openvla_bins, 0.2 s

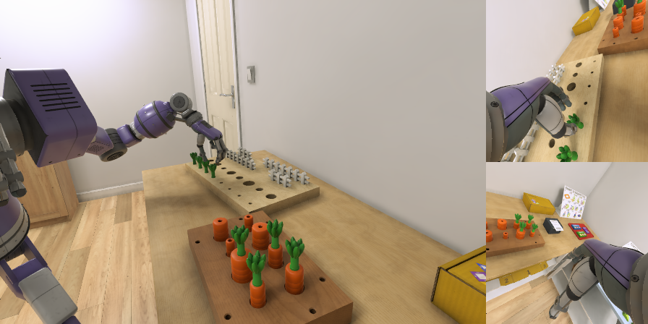R -309 23 321, 5 95 32, 84 13 -53, 96, tips 15 -12 123, 21 106 124, 4 106 125, -13 107 122. L -112 -12 930, 5 95 32, -95 -5 32, 36, tips 15 -21 124, 24 -72 125, 6 -72 125, -10 -41 66. Base. Camera 391, -5 -94 -32

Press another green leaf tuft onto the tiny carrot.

128 128 128 128 128 128 255 128 128 128 128 128 128 128 128 128 128 128 128 128 128 129 128 128 128 95 128 128 128 128 128 128 128 128 128 128 128 128 128 128 128
